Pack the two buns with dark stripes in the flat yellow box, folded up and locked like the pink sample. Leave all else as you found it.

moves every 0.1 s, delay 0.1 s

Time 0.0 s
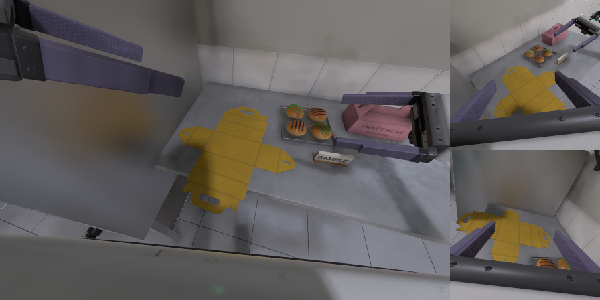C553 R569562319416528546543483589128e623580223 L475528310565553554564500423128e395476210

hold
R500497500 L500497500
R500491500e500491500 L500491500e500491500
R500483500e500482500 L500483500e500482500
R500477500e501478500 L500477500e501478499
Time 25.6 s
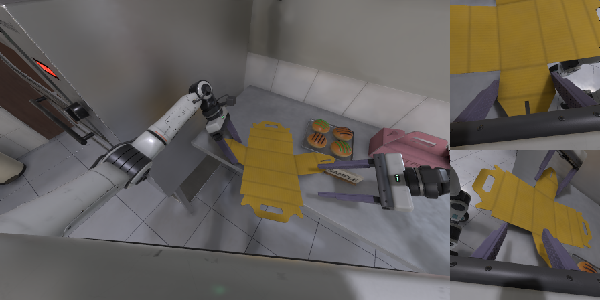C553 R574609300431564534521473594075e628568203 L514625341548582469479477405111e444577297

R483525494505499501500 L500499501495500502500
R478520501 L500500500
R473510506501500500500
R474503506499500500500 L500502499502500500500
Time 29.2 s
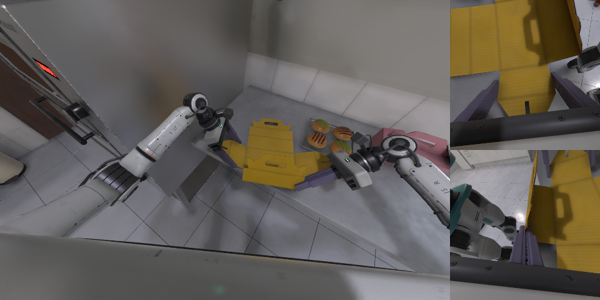C553 R560619301421559485519548586001e622580237 L513629340551585490480500402111e433587289

R507484534482499503500e480489558
R507492533484499502500e480482555
R506500529486500501500e478480549
R504503522489500499500e478483541
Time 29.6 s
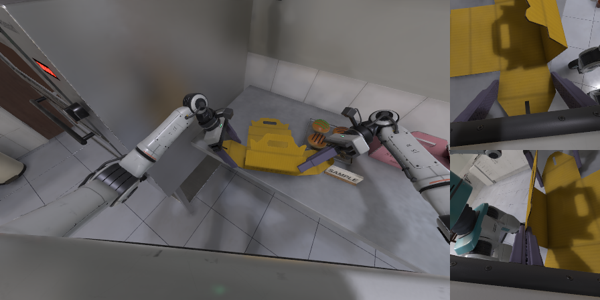C553 R563611314418547469514570570001e613575261 L513629340552585491482500402111e433587289

R502503512495499498500e486490522
hold
hold
R500504500501499497529
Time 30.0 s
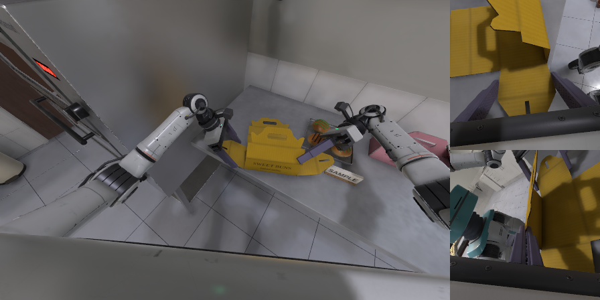C553 R564611320417542464513578562001e607571272 L513629340552585491481500402111e433587289

hold
hold
hold
R502500499500499499540
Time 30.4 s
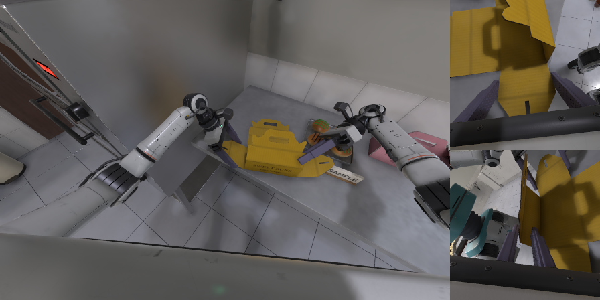C553 R564612320418544464514577562030e607571271 L513629340552585490480500402111e433587289

R516493495504500499540e516491490
R533486492510501498524e533481478 L499500500500501500500
R534487506513504496500e526480484 L499498499505501499500e496506494
R524494529513507494500 L499495499511501498500
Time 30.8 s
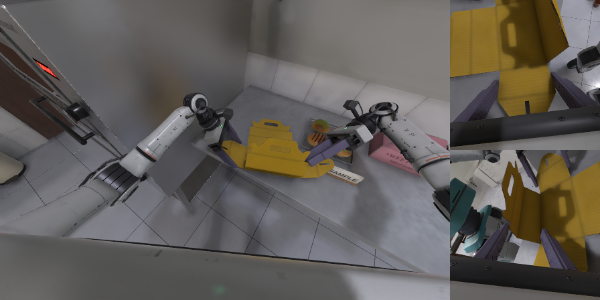C553 R571609318419548467516572568070e614567267 L513629340552585489479500402111e433587289

R515499545513509492500 L499493498514500497500
R511501550513510492500 L499493498515500496500
R511502551513511492500 L500494497513500497500
R511503551513511492500 L500495497511500498500
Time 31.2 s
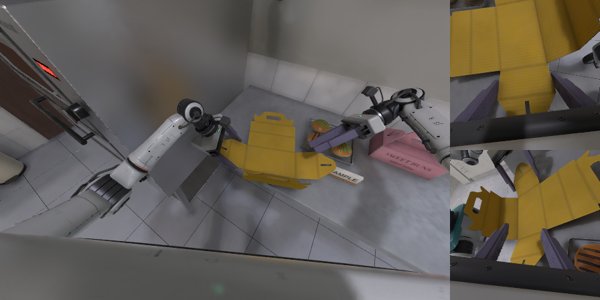C553 R579607335422561488532555577070e615561270 L513626339555583506479520404111e427592283

R507512545512510493500 L500497498506500498500
R501523535511510495500 L500499499502501499500
R493530523508508496500 L500500500
R484529513506505498500
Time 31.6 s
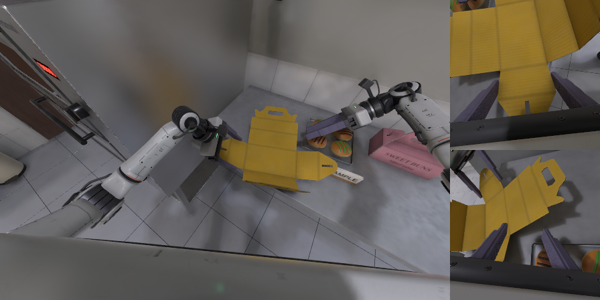C553 R582612354428569511548537579075e611560274 L513625338558581514479531407111e423594279

R475519508503503499500
R471507507
R479502504505497500500 L500501501496500501500
R493504500510492501500 L500503502492500502500
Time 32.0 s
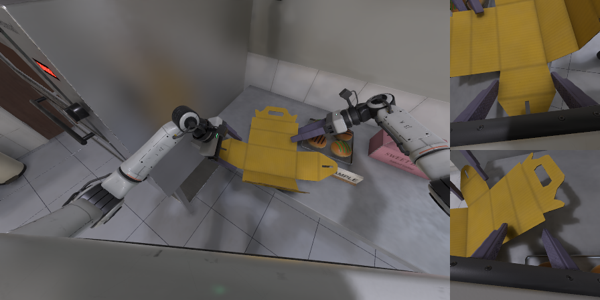C553 R574621358430569518553532579075e610566272 L513625338558581514479531407111e423594279

R503505498511490501500 L501504503491500502500
R503504499511489500500 L501505502490500502500
R502505499511488500500 L501505502490499502500
R502505499512488500500 L501504502491499502500e514494509
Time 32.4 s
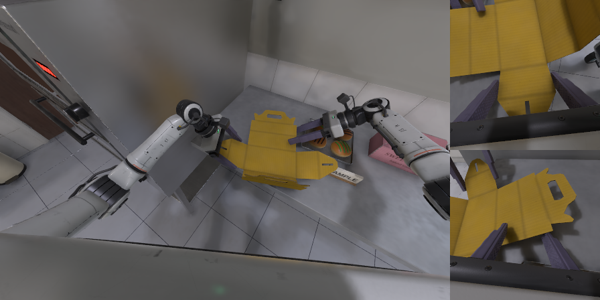C553 R571622358427566519541519589075e609567272 L513626339555584503478517404111e427591284

R503505499512489499500 L501505501491500502500e515494509
R503505499511489498500 L500505501490500502500
R501503500507492498500 L500503500493500502500
R501501501 L500501500
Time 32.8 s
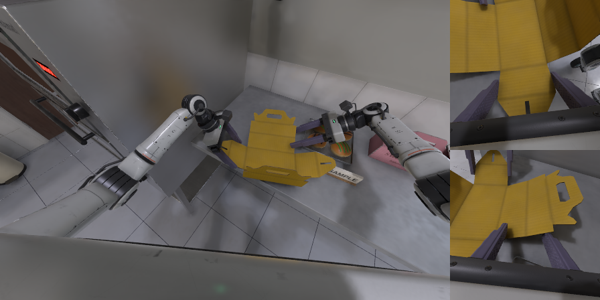C553 R572625358425564518527505596075e606568274 L513628340553585492478504403111e433588288

hold
R500501500501500500460
R500501500501500500460
R500500500500500500460
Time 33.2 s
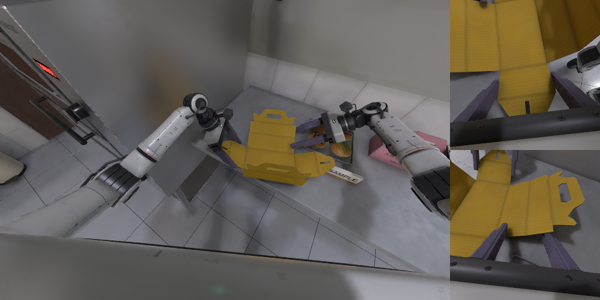C553 R573625358425564517522500598075e605567275 L513629340552585489479500402111e434587289

R499500500500500500460
R498503499500500499460
R498503499500500499464
hold
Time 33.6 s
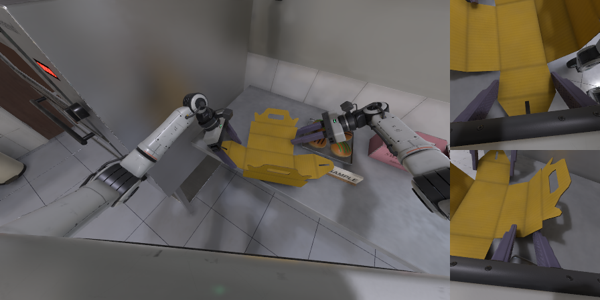C553 R573625358425564518523500597036e606567275 L513629339551585489478500402111e434587289

hold
hold
hold
hold
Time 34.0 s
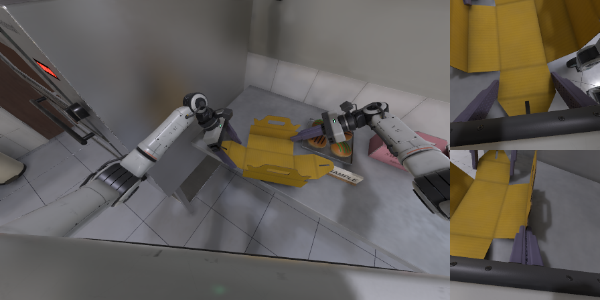C553 R573625358425564518522499597001e606568275 L513629339551585488477500403111e434587289

hold
R499501499507500498500
R499501499515500495500
R499499498518500494500
R498497497518500494500
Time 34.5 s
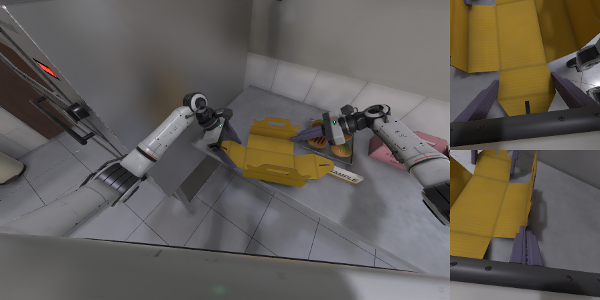C553 R573625358428564525522488597001e611570268 L513629339551585488477500403111e434587289

R498493495518501495500
R497487492518501495500
R496482486518501494500
R494479480518501494500
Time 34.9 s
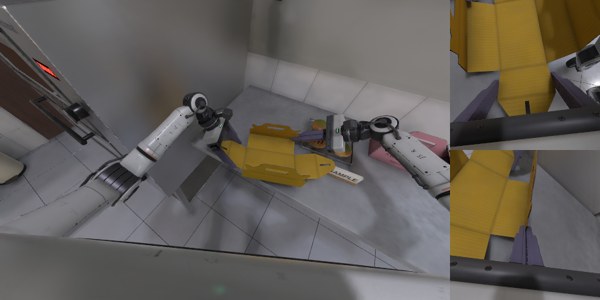C553 R572621356433561543520459589001e620573252 L513629339551585488476500403111e434587289

R492480471518500495500
R491485465517500496500
R490494463517500495500
R491501466515501495500
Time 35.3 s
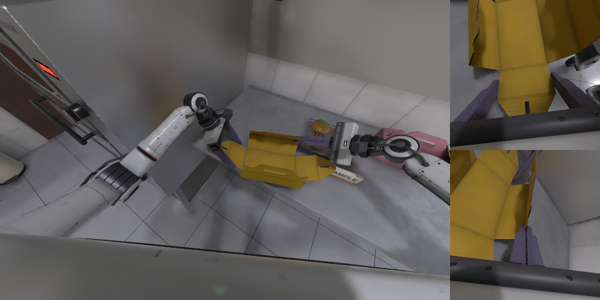C553 R570612345439551561517434573001e630567232 L513629339551585487475500403111e434587289

R494505478508501496500
hold
R500505499499500499500
hold
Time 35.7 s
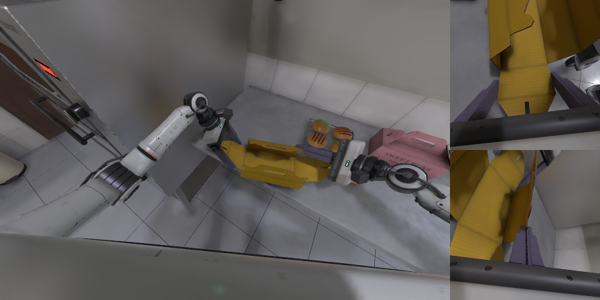C553 R567611336441543569514422561001e633563222 L513629339551585487475500403111e434587290

hold
hold
R501504500498501499529
hold
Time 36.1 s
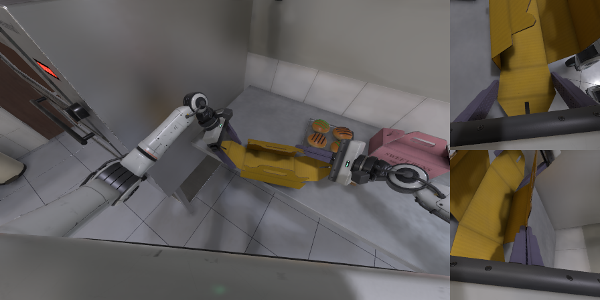C553 R567611336441543568514422561001e633563221 L513629339551585487476500403111e434587289

R501505500
hold
hold
hold
